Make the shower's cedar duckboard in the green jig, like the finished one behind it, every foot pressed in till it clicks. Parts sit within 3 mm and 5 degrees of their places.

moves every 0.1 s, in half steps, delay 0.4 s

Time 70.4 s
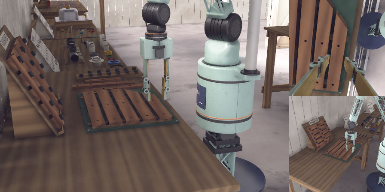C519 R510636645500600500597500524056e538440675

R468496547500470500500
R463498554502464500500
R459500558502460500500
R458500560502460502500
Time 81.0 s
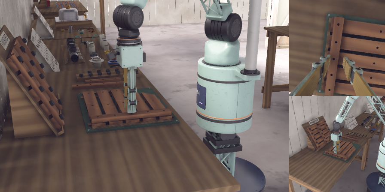C519 R482634615500600499476500597046e527450665

R461500610
R461500610
R461500612
R461500612504502501500
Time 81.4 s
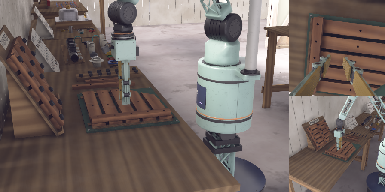C519 R475633636500600498478502597046e521447678

R461502612
R463502612
R461500612506502501500
R461500610
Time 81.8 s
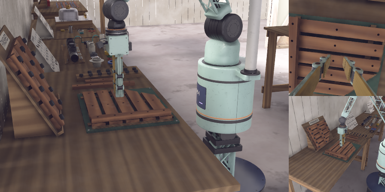C519 R467633658500600498478502597046e516445691

R461500612
R461500612504502501500
R461500612
R461502610
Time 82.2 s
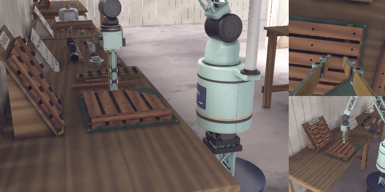C519 R460633681500600498479502598046e510444705

R464502606
R465502598
R471506583506502501500
R477514566
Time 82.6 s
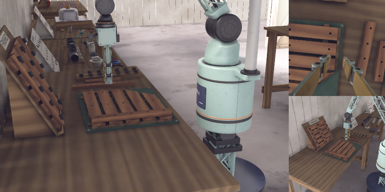C519 R452633704500600498480502598046e506445719

R484524543
R489526526504500501500
R495526511
R499518504
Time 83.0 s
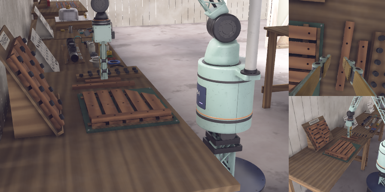C519 R445634723501600498481502598046e502446729

R498510500
hold
hold
hold
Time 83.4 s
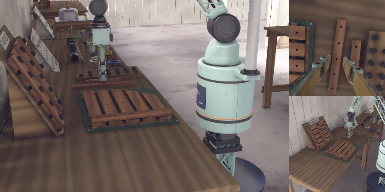C519 R444639727501600499481501598046e498450731

R506504499
R510508497
R508514497
R504518499
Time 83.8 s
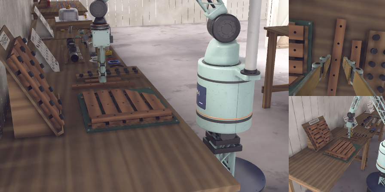C519 R444640727500600500481500598046e497450730

R500520502
R500518500
R500512500
R500506500
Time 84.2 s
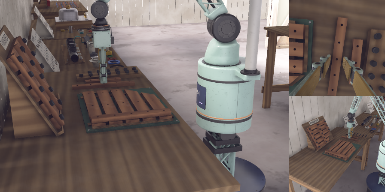C519 R445642727500600500481500598046e496451730

R500502500
R500502500500500500460
R500500500500500500460
R500500500500500500460
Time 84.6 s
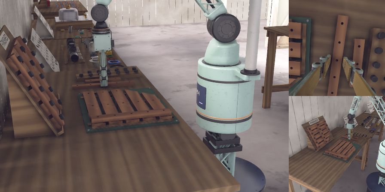C519 R445645727500600500481500598046e494453730

R500500500500500500464
R500500500
hold
hold
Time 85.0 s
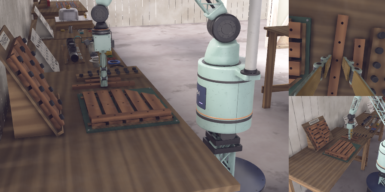C519 R445645727500600500481500598035e493453730

hold
R500484500
R500466498
R505444491
R507438481
R515442462
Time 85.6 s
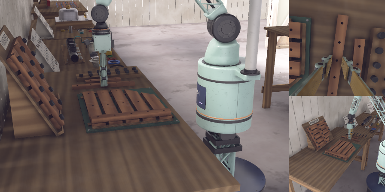C519 R445644727500600500481500598035e494452730

R522456442
R532478421
R536492406
R537500398498498498500
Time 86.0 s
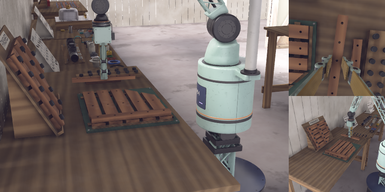C519 R446632723499600500481500598035e504445728

R538500396
R540500396496498499500
R542502395
R542500395
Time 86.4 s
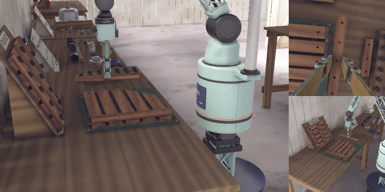C519 R453629705499600502481498598035e511442717

R540500396
R540500396495498497500
R538502396
R537502402
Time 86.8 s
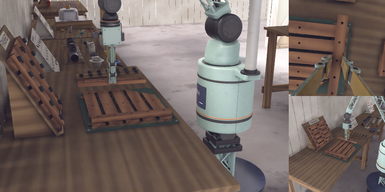C519 R461629684499600502480498598035e515442704

R534502413
R527508430
R521514445
R513524462
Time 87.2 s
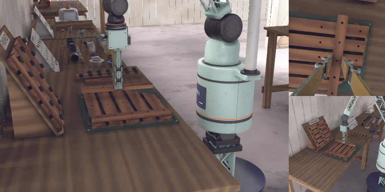C519 R469629663499600502479498598035e520442691

R509528477
R503528490
R502520498
hold
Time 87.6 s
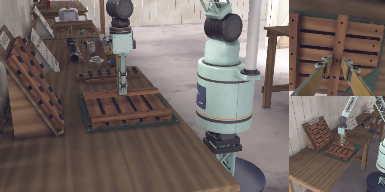C519 R474632651500600501479499598035e521445684

R500502500
hold
hold
R500504500500498500500
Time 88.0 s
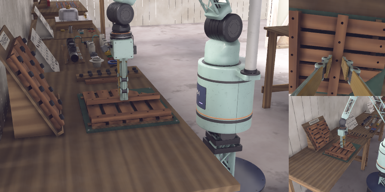C519 R475636650500600500479500598035e519447681

R500508500500496500500
R498510500500496500500
R500508500
R500508500500498500500
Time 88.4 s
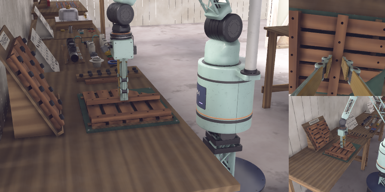C519 R474636650500600500479500598035e518447681

R500508500
hold
hold
hold
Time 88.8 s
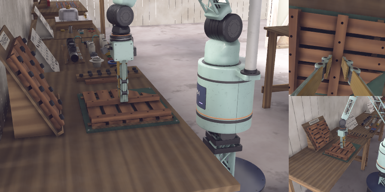C519 R474638650500600500477500597035e517448680

hold
R500502500500500500511
hold
hold
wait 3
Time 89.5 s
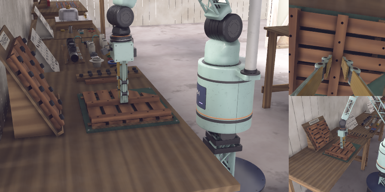C519 R474639650500600500476500597037e517449680

R500494500
R500486502
R497478510
R493476521500500500493
R484478545
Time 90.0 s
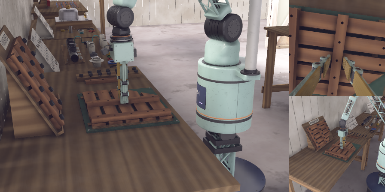C519 R474639650500600500476500597046e517448680

R477482566
R468490589
R463498602
R463502610502498502500
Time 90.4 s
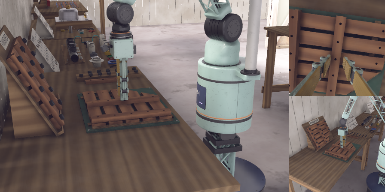C519 R473635653500600500476500597046e519445685

R461500612
R461500612
R461500612
R463500612
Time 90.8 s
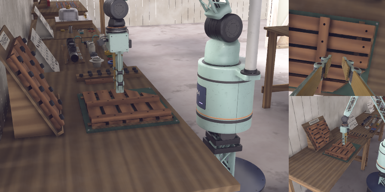C519 R467633671501600499476501597039e514444698

R461500614
R461502614
R461502614
R461500612506498501500
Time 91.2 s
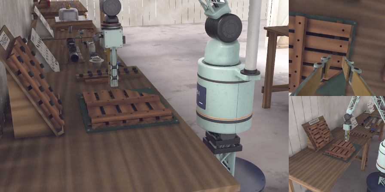C519 R459633694500600498475502597039e510443713

R461500612
R462502606
R465502600
R471508583
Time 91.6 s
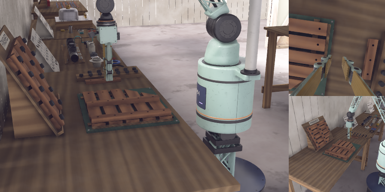C519 R451633717500600498475502597039e505444727

R479514565
R486522542
R491528525
R496526513
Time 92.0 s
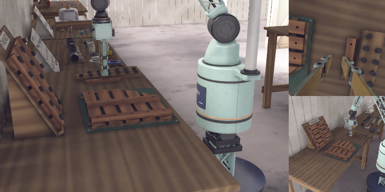C519 R444633738500600498474502597039e502446739

R497520505
hold
hold
hold
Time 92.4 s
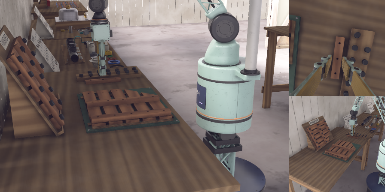C519 R441638746500600499474501597039e497450743

R492498497
R481498493
R466496488
R458498486
